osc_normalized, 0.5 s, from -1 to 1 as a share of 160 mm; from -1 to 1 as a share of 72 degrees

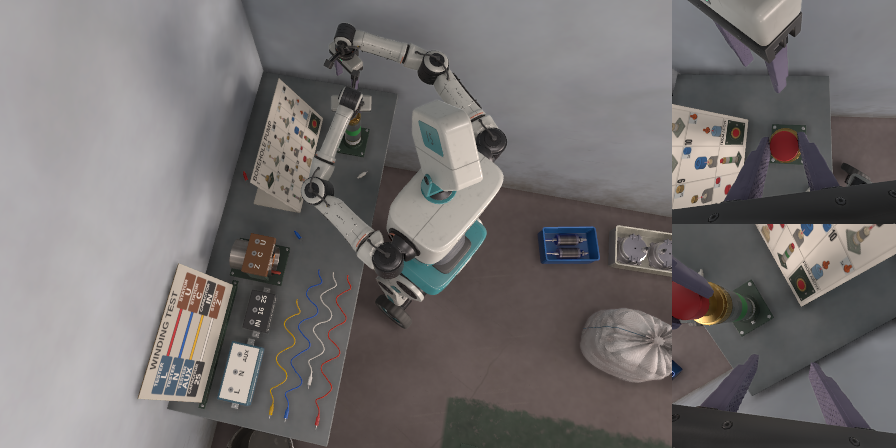R 621 -220 227, 0 0 -100, 99 -16 0, 76. L 514 -128 262, 24 -29 -93, -77 -64 0, 41. Base. Camera -99 541 1912, 22 -18 -96, -75 -66 -4

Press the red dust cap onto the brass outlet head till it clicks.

[0.000, 0.000, 0.000, 0.000, 0.000, 0.000, -0.19, -0.004, 0.000, -0.106, -0.009, -0.004, 0.000, 0.46, 0.000, 0.000, 0.000]
